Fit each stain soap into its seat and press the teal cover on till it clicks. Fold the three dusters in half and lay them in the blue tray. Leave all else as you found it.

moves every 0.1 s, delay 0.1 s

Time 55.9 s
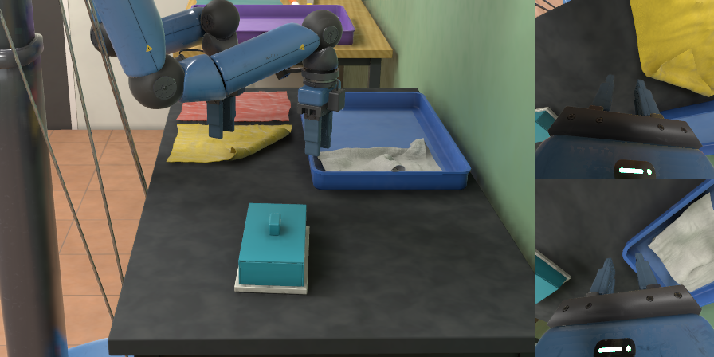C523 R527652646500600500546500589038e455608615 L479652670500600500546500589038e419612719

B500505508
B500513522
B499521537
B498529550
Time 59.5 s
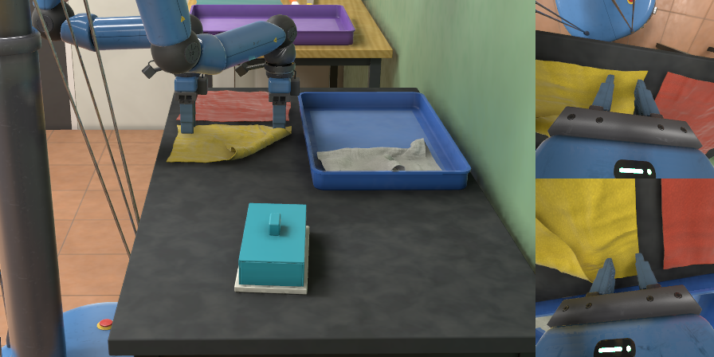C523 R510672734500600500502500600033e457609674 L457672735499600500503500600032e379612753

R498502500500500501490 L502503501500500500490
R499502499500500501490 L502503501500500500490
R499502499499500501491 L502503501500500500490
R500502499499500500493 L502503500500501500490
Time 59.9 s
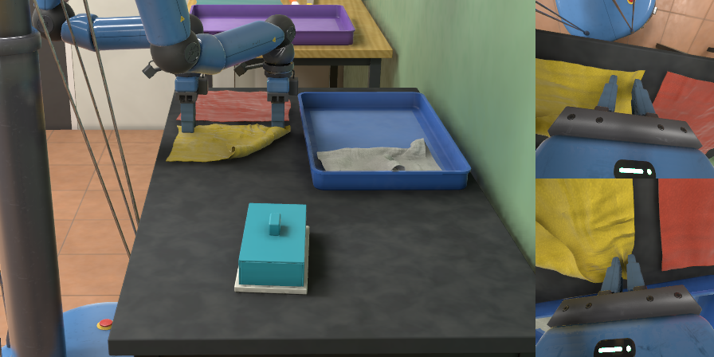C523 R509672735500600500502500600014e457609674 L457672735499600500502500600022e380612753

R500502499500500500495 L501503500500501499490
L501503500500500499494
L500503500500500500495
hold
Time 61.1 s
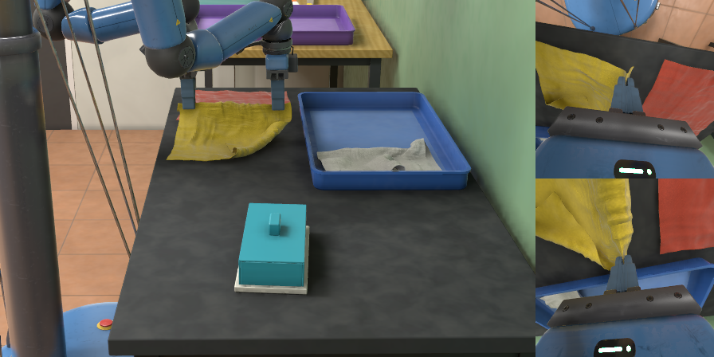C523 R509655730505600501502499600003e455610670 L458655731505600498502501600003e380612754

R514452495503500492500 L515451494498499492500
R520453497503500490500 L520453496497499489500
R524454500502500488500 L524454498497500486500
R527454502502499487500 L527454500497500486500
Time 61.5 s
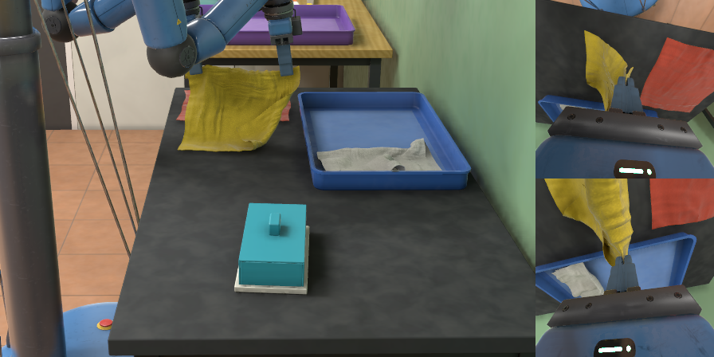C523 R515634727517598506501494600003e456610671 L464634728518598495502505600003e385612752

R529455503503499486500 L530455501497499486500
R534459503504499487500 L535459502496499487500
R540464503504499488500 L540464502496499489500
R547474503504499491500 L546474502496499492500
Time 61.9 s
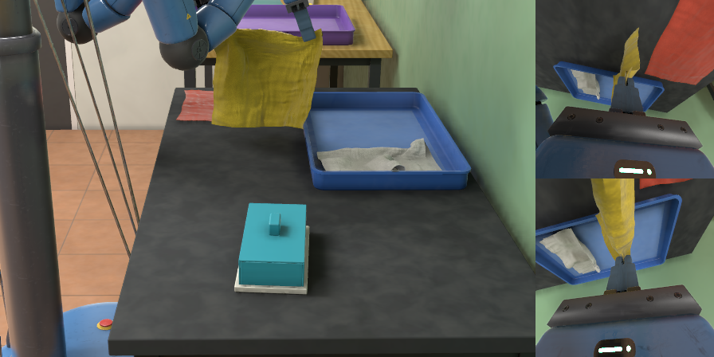C523 R530612729538592512498488599003e465606678 L479612729540591489503511599003e401612748

R551484504504499495500 L550484502496500496500
R552493504504499498500 L552493502496500499500
R553499504503499499500 L553499502496500500500
R552502503502499499500 L552502502
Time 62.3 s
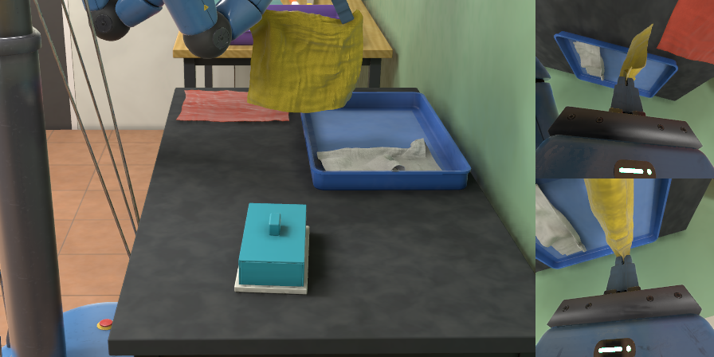C523 R550606730543589517495484599003e474602681 L499606730545588485503516599003e415609747

R551503503502499499500 L551503502498500499500
R551504503501499499500 L551505501
R549507503 L548508501
R539516502 L539516501500499500500
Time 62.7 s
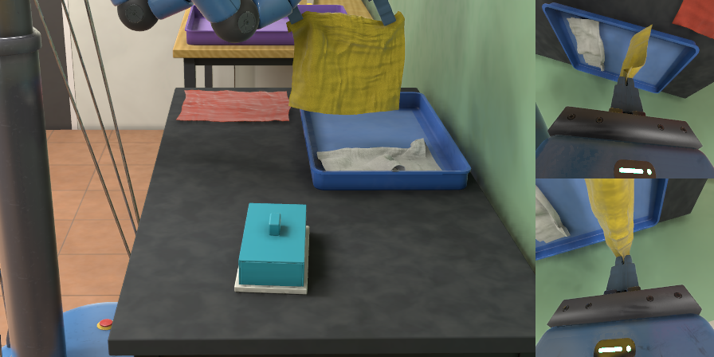C523 R573607731544588519494482598003e488594683 L522607730545588482503519598003e431603747

R527525500 L527526499
R513529492 L513530491
R502529483 L503530482
R498528477 L498529476500500500500
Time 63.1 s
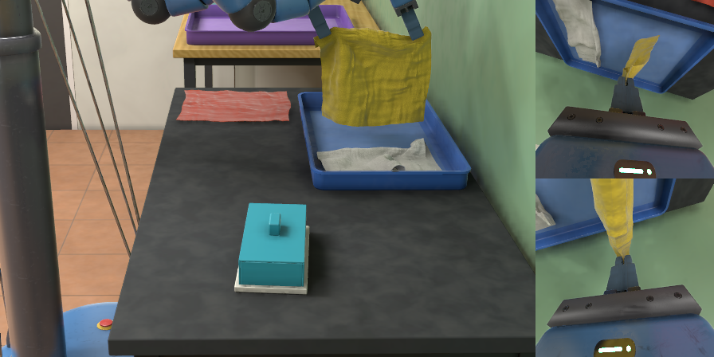C523 R586619730544588519494482598003e492592682 L535619728545588482502519598003e436601746

R499525474 L498527474
R500524474500499500500 L499526474
R501525475 L500525475
R501525475500500501500 L500524475
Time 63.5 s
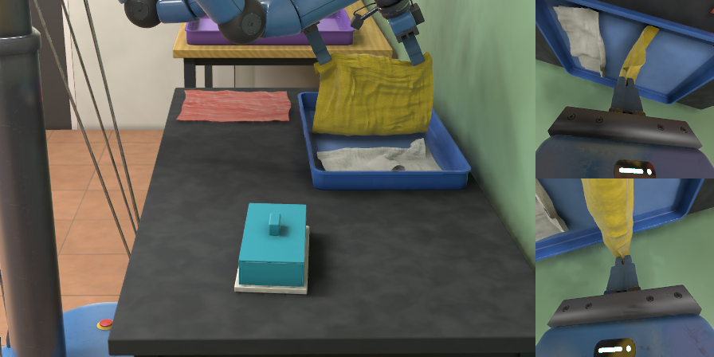C523 R586628720544588520493482598003e489595677 L535629719544588482502519598003e434602743

R500524475 L500524475
R500524475 L500524475
R500524475 L500523474
R500524474 L500524474500500501500
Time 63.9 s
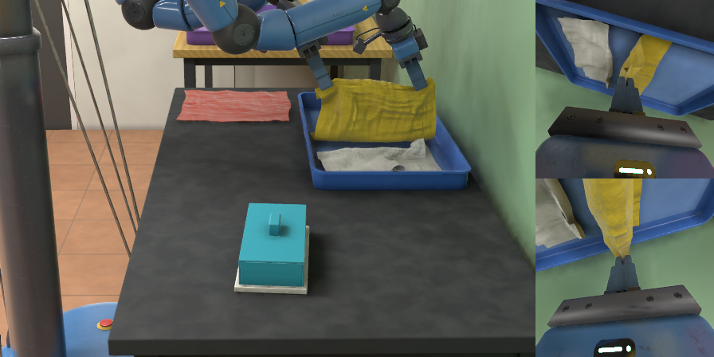C523 R586640709543588520493482598003e486599671 L535640708544588482502519598003e433602739

R500524474 L500524475
R500524475 L500524475
R501523477 L500523477
R500521483499500501500 L500520483501500500500
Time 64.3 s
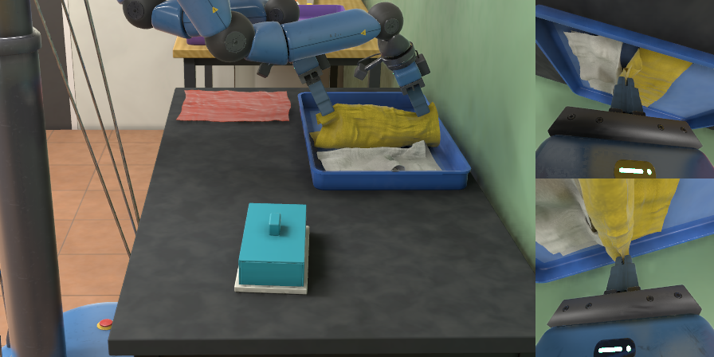C523 R587652696543588520493482598003e484601665 L535652695543588482502519598003e436599733

R499516493498501501500 L499516493502500500500
R500506510496501500500 L499506511503500500500
R499498526495501500500 L499497526505499500500
R499496534494501499500 L499496534505499500500
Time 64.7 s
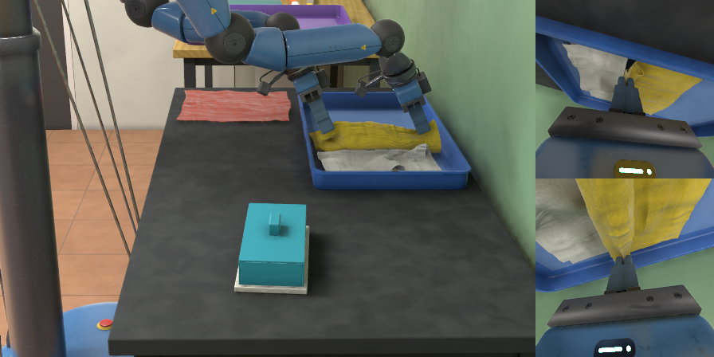C523 R587657696542589516494485599003e485600667 L535657695543589486501515599003e435599733

R499500535494502499500 L498501535505499500500
R499506533494502500500 L499507533506498500500
R499511530495501500500 L499512530506498501500
R499514527496501500500 L499515528505499501500
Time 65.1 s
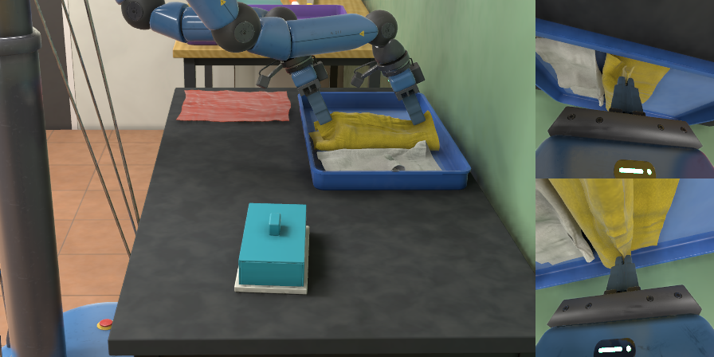C523 R586658710543590507496494600003e488597674 L535658708544590493499508600003e434601737

R499516524496501500500 L499516524504499500500
R499516518497500500500 L499516517503499500500
R499515510498500500500 L499515509503500500500
R500513501 L500513502
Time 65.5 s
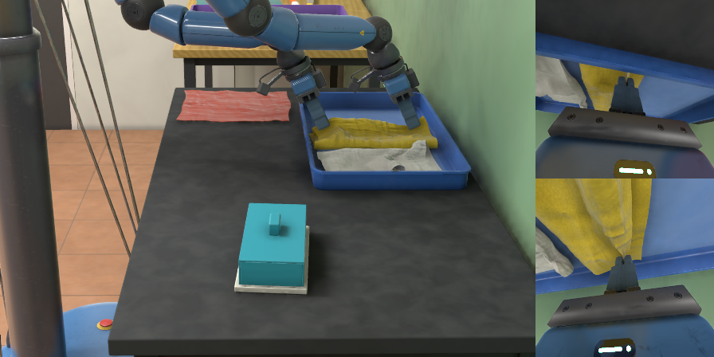C523 R586666720543590501497500600003e493590683 L535666719543590500498501600003e433602739

R500510496 L500510497
R500506496 L500505496
hold
hold
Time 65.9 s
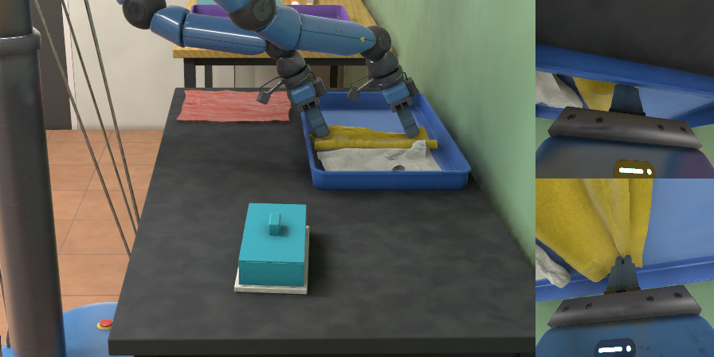C523 R586669720543590501497500600003e494589684 L535669719543590501498500600003e434601739

L499502500
hold
R500501500 L498503500
R500502500500500499500 L498504500499499500500
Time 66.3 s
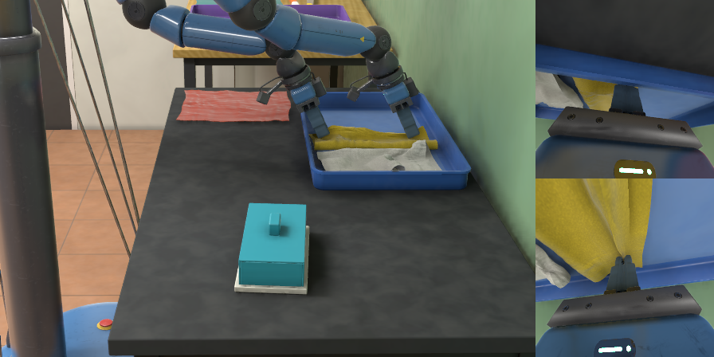C523 R586669720543590501497500600003e494589684 L535669719543590501498500600003e434601739

hold
hold
R500502500
hold
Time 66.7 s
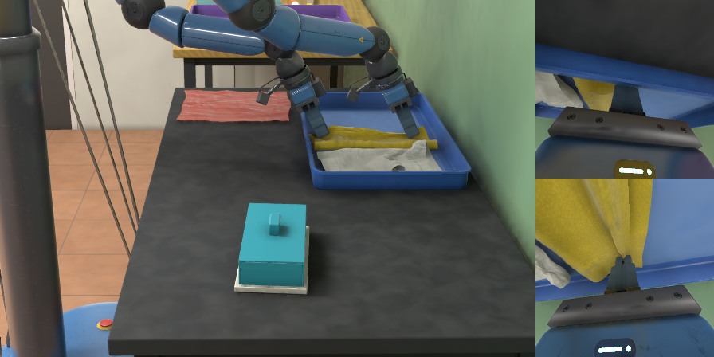C523 R586669720544590501497500600003e494589684 L535669719544590501497500600003e434601739

R500502500500500501538 L498504500500500501538
R500503501 L498503500
L498503501501500501500
R499503502 L498503501
L499502501
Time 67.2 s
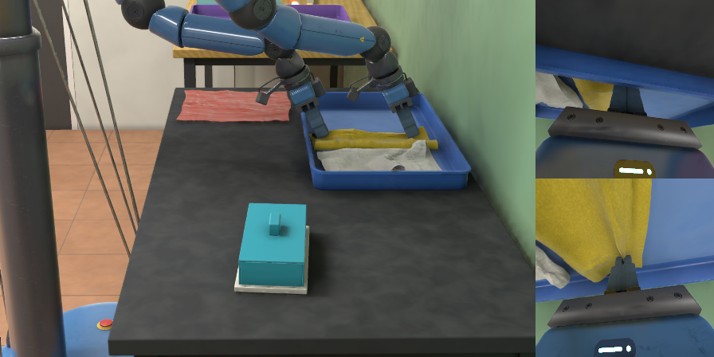C523 R586669720543590501498500600005e495589684 L534669719543590502497499600012e433601739

R500503502
R500503502 L500502501
hold
hold
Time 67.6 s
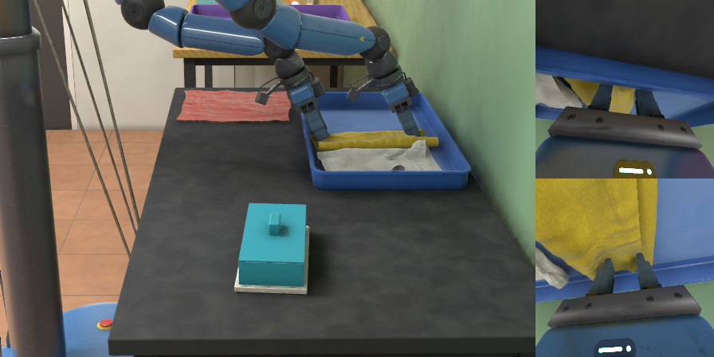C523 R586669721544590501497500600040e495589684 L534669719543590502497499600041e433602739

R498492501 L498493501
R495480501500501501500 L495483501
R489468502500502501500 L492471503500502500500
R481462503500505501500 L487464507500505501500
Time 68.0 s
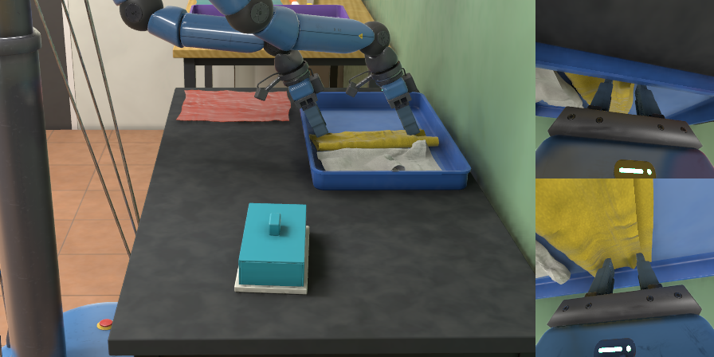C523 R585666721543590501498500600041e492591683 L533666720543590502497500600041e431603740

R469468507500511503500 L482467517500510503500
R460478512500516505500 L477477528500516505500
R458490515500520505500 L472490537501520506500
R459499515501522506500 L468498543501522506500
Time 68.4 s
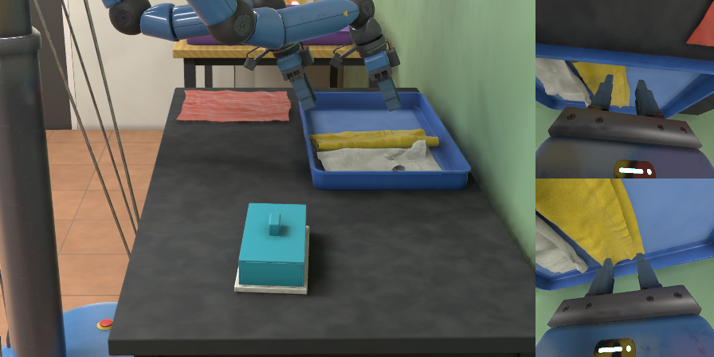C523 R572652724539592495513500599041e483597683 L526653727539592495512500599041e425606744

R460502515502523507500 L467502545502522507500
R459502513502523506500 L468502545503522507500
R456501512503523506500 L470502546503523506500
R453501512504522506500 L471502547503523506500
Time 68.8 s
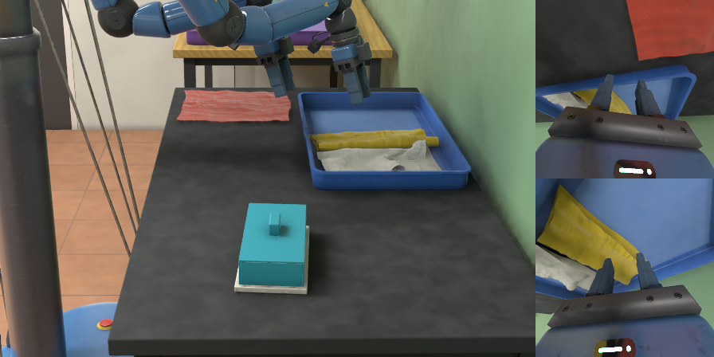C523 R552652731526596485549500587041e476599687 L510652748526596486549500587041e416609753

R451501513504522505500 L474502548504523505500
R450502513504522505500 L476502549505523505500
R448502515504522505500 L479502548505522505500
R446502517505522505500 L481502546505522505500
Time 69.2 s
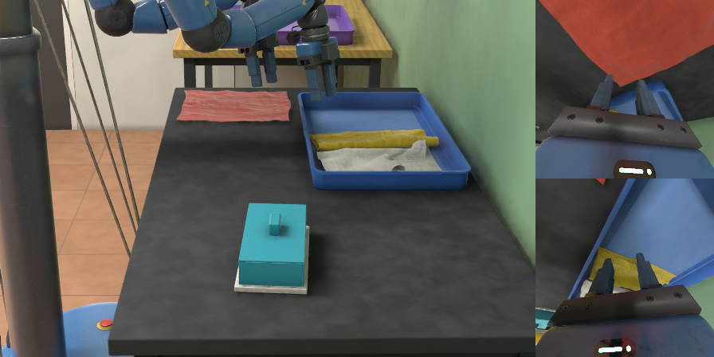C523 R533653736515598485573500569041e470602686 L500653767515598485573500568041e415609756

R446501519505523504500 L482502544506523504500
R446501522506523503500 L482501541506523503500
R446501525506522503500 L482501539506522503500
R447501526506522503500 L482501537507522503500
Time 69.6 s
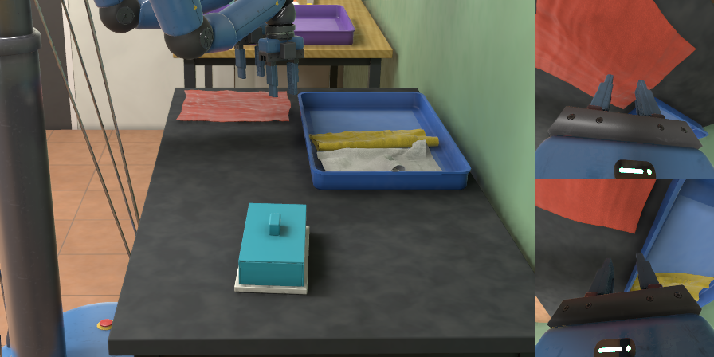C523 R509653744505599490592500540041e461605685 L492654786505599489592500540041e417608761

R452501527506521502500 L482501533507521502500
R457501525506520501500 L483501529506519501500
R468500520505515501500 L487501521504514500500
R479500513503510501500 L491500513503509500500
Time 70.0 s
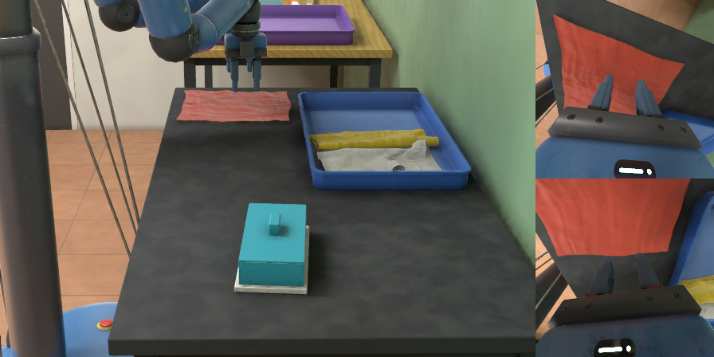C523 R488654756500600497600500509041e455606685 L484654801500600497600500509041e415608764

R490500506 L496500506502505500500
R498500502
hold
hold
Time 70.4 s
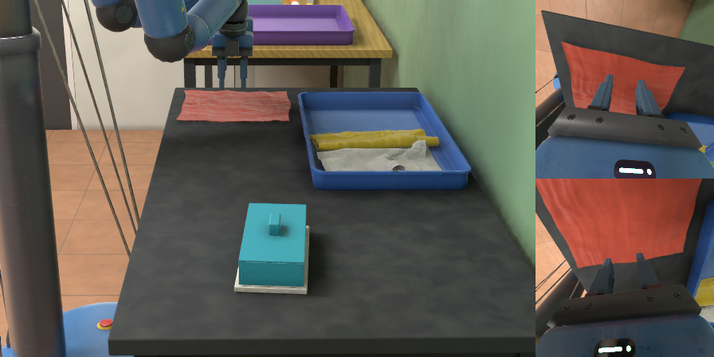C523 R482654759499600500600501501041e453606686 L482655805500600500600500500041e414609764

hold
hold
R500509498 L500509498
R500519497 L500519496
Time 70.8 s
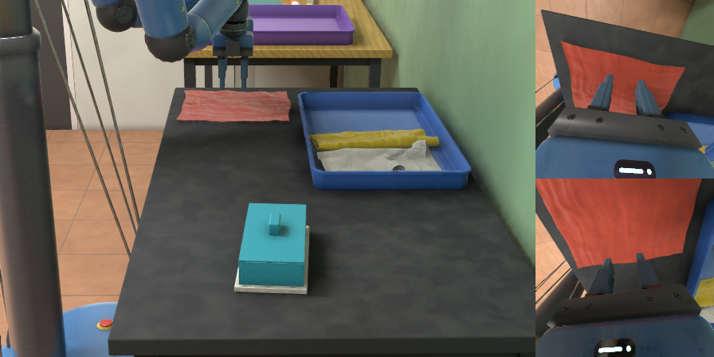C523 R482655759499600500600501501041e453606685 L482656804500600500600500500041e414609764

R500529496500501499500 L500528495
R500534497 L500532495
R500529498 L500528497
R500520499 L501519499
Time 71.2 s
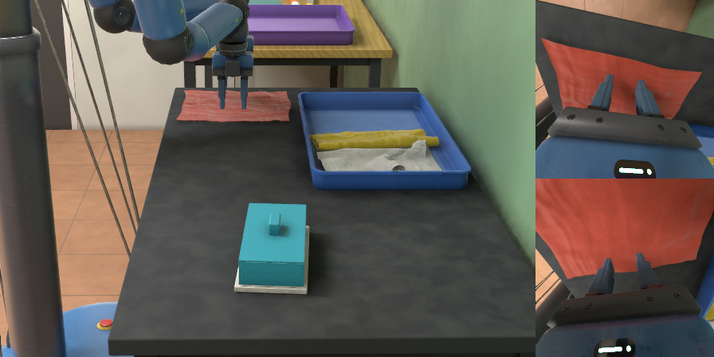C523 R482667758500600500600500500041e452607684 L482668802500600500600500500041e413609763

R500513500 L500512500
R500508500 L500507500
R500503500 L500504500
hold
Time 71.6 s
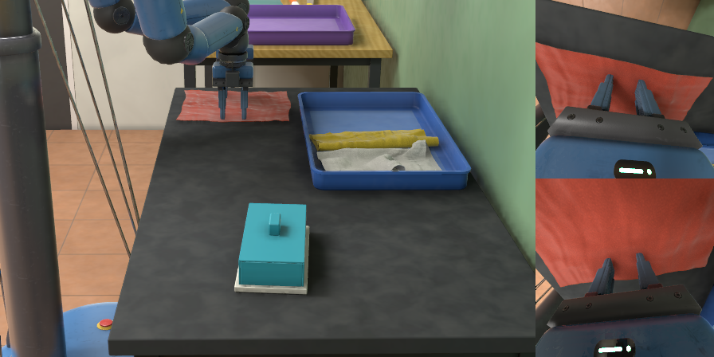C523 R482672758500600500600500500041e453607684 L482672802500600500600500500041e413609763

R500502500
hold
R500502500500500500490 L500502500500500501490
R500502500500499500490 L500503499500500501490
R500502501500499500490 L501503498499500500490
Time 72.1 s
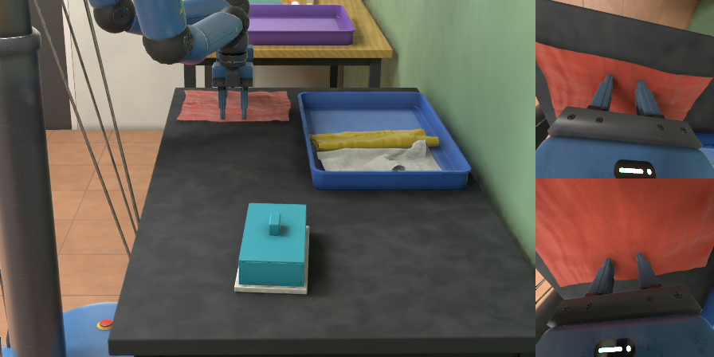C523 R482672758500600500600500500041e453607684 L482672802500600500600500500041e413609763

R500502502 L501503497
R500502502500500500490 L500503498500500501490
R500502502500500500490 L499503498500500501490
R500502502500500500490 L499503499499500501490
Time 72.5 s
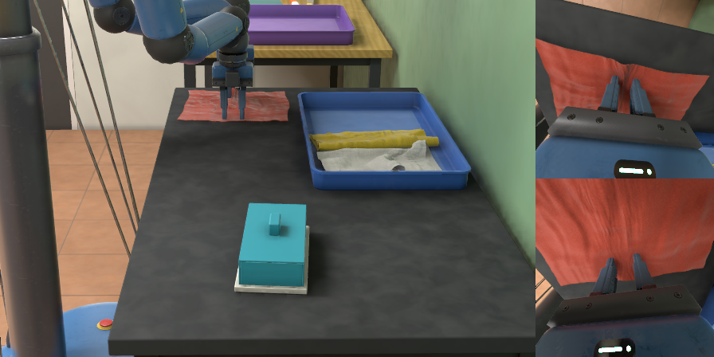C523 R482672758500600500600500501031e453607684 L483672802500600500600500500022e413609763

R500502501500500500490 L499503499499500501490
R501502501500500500490 L499503499499500500493
R501502501500500500490 L499503499500500500494
R500502500500500500494
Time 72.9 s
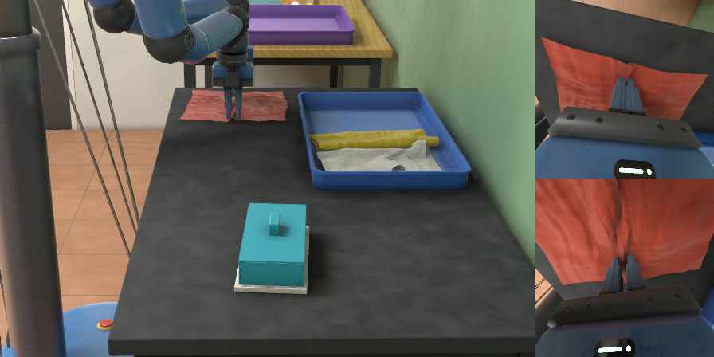C523 R482672758500600500600500501012e453607685 L482672802500600500600500501004e413609763

R500502500500500500494 L501503500499500501495
hold
R501502500500500501495 L501503500500500500500
L501503500
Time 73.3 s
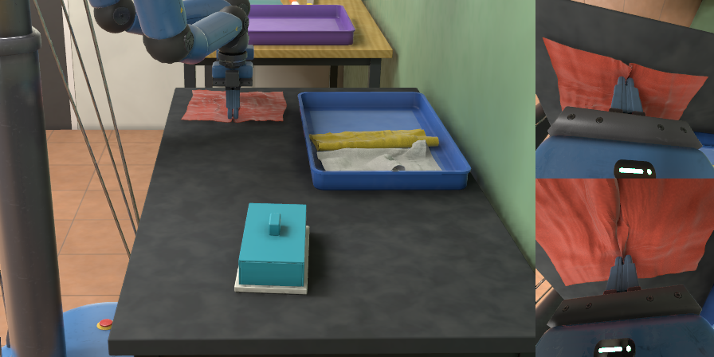C523 R482672759500600500600500501002e453607685 L482672802499600500600501501002e413609763

R501502500500500500500
R501501500 L501501500
R501492500500500499500 L502492500499501499500
R502479500501500499500 L502480499498500498500
R503466500502499498500 L501466499498499497500
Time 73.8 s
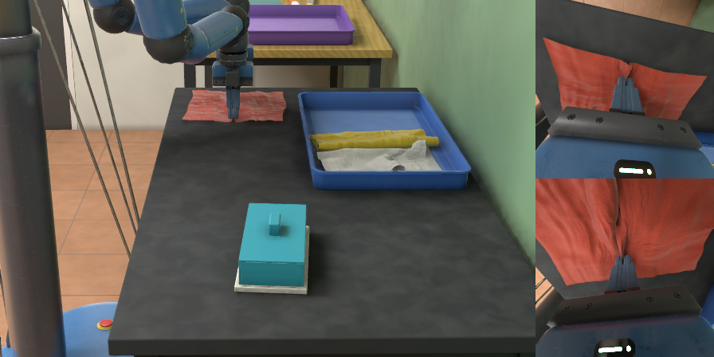C523 R482671758500600500600500501002e453607684 L482671802500600500600500500002e413609763

R504457499503497497500 L500457499497497497500
R507452499503495496500 L499452499496495496500
R511451500503493495500 L500451499496493495500
R517453500503491493500 L503453499496491493500
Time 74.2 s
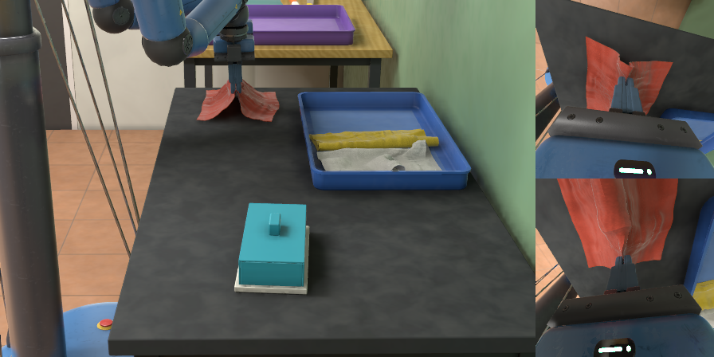C523 R485651758505600505600494506002e452607683 L483651801507600495600494506002e412609763

R521456500503488492500 L505456498497488491500
R526465499502486493500 L507464497497486491500
R530473499501485493500 L509473495496486492500
R533481500500485493500 L511482493495485494500
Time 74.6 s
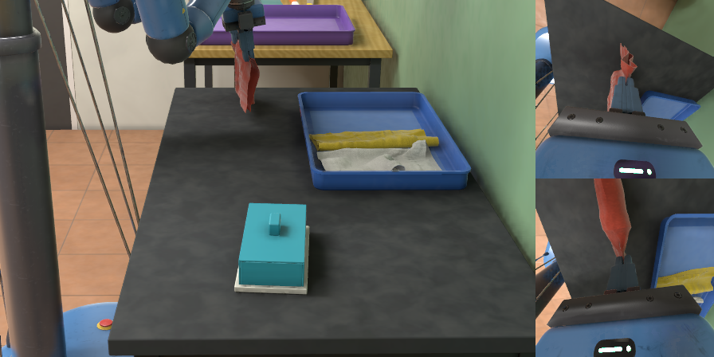C523 R493635758513598511596484522002e455607684 L484634800519598493596483522002e412609764

R534487501499485493500 L512488492494484496500
R534492502499484494500 L513492492493485498500
R535496502499484494500 L513495491492485500500
R535498502499484494500 L513498489492484502500
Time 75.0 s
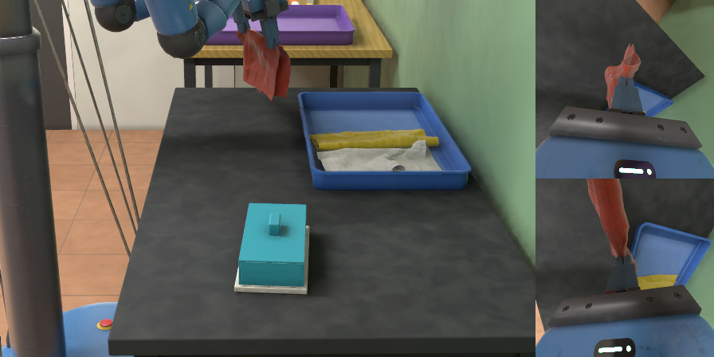C523 R508628759520597514587476544002e460604687 L490628797527596490587480545002e414609765

R535499503498484494500 L513499488492484503500
R534499503498485494500 L514500488492485502500
R533499504498485494500 L515500488492485502500
R533500505498485494500 L516500488493485501500
